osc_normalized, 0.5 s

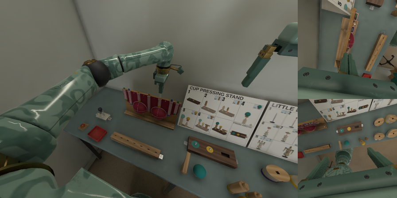R 432 -182 499, 0 0 -100, 0 -100 0, 110. L 582 138 289, 2 0 -100, -100 0 -2, 1. Base. Head 22 42. Camera 131 31 637, 69 28 -67, 37 -93 0

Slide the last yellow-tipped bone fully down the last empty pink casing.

[0.000, 0.000, 0.000, 0.000, 0.000, 0.000, -1.00, 0.010, -0.002, -0.287, 0.000, 0.000, 0.000, 1.00, 0.000, 0.000, 0.000, 0.000, 0.000]
